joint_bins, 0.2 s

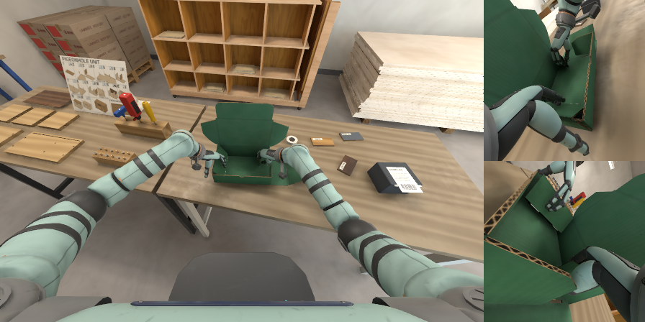R joints 30 17 -19 78 65 -59 -26, 554 -93 23, 26 12 -96, 55 80 25, 0, tips 15 37 102, 17 46 104, 5 46 103. L joints 43 38 -44 90 85 -75 19, 481 111 56, -18 -2 -98, -66 75 10, 80, tips 12 6 105, 18 -85 105, 4 -88 105. Torso joints 334. Base. Head 0 49. Camera 91 0 608, 62 0 -78, 0 -100 0

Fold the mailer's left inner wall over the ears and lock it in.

128 128 128 128 128 128 128 0 128 128 128 128 128 128 128 128 128 134 127 126 117 144 122 92 255 128 126 128 128 130 128 128 128 128 128 128 128 128 128 128
